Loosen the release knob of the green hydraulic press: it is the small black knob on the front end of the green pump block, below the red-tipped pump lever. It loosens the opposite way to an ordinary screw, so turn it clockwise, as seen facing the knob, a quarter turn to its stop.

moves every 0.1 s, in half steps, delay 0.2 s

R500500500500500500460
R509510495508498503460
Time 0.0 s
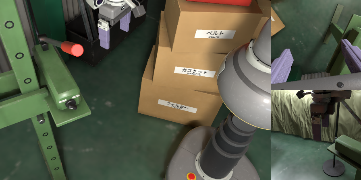C550 R492641422500600500445500416094e559531421

R520524486517498506460
R534544472529496510500
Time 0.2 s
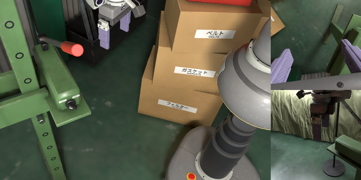C550 R492641422500600500445500416094e559531421

R546560458538494515500
R553574448544492516460
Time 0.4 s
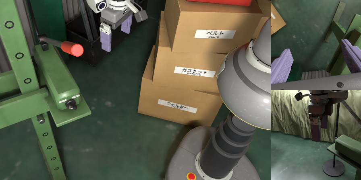C550 R493643421499600503446502416094e559530419

R554580440546490518468
R549582434546490518500
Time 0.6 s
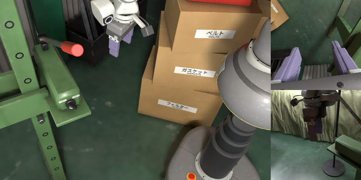C550 R497649417494598516447511416049e559530412

R541582431548490518500
R530578425548490518500
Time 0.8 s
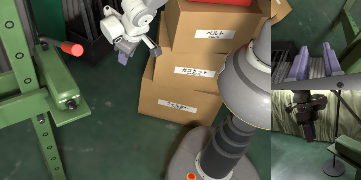C550 R502656412489595529449519416028e559532400

R518576422548490518500
R499572417548492518500
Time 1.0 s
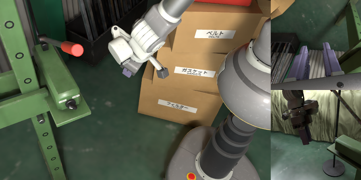C550 R505663407484590540450528418028e559537384

R481570415548492520500
R459562414548490520500
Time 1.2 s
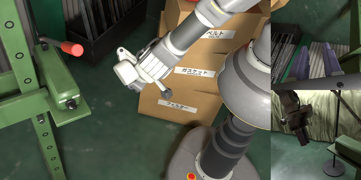C550 R506670400478583551450536421028e562546366

R438552415548490520500
R419538421548490518500
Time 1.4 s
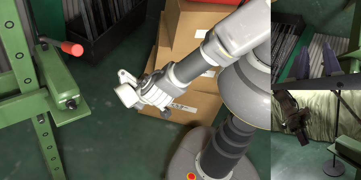C550 R505675393473574562450544426028e565558352

R405528427548490518500
R397516436548490518500
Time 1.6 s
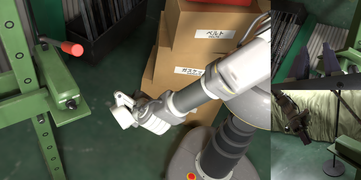C550 R499679386468563570449551431028e568571344

R396506444548490518500
R405498455546490518500
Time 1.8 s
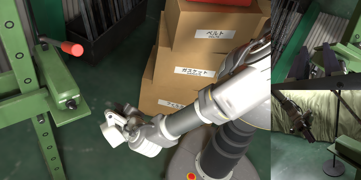C550 R491681381463552577448558437028e567583340

R418494465546490518500
R437492476542490518500
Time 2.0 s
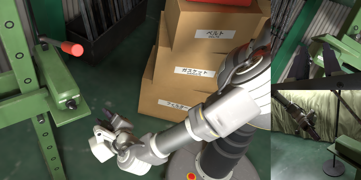C550 R484682377460542582447562442028e565596339

R456492482536492515500
R473492488527494512500
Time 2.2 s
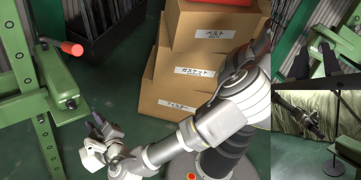C550 R476681373456526586445567451028e563608341

R487496494
hold
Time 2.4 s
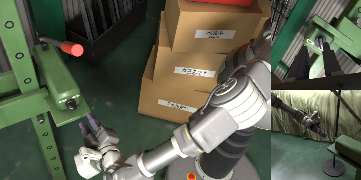C550 R472681372453515587443570457028e561617344

hold
hold
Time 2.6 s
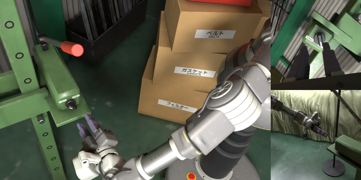C550 R471680371452511587442570459028e561621346

R498500502
R486502512
R472504527
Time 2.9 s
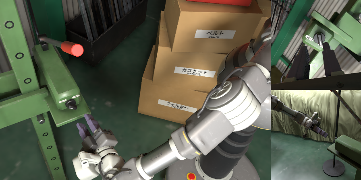C550 R471680371452511587442570459028e561622346

R460506543
R455508553500498500500
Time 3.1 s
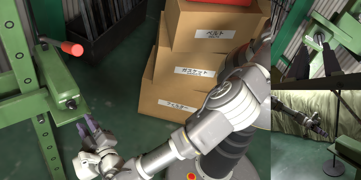C550 R470680372452510587442570459028e560623347

R456508557
R463506554
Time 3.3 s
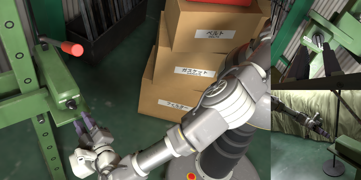C550 R468681374452510587442570459028e558624349

R472506545
R481504534
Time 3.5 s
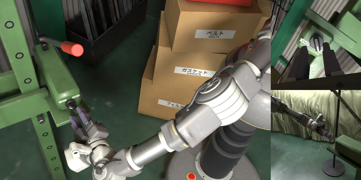C550 R463682380452510587442570459028e556625352

R489502521
hold
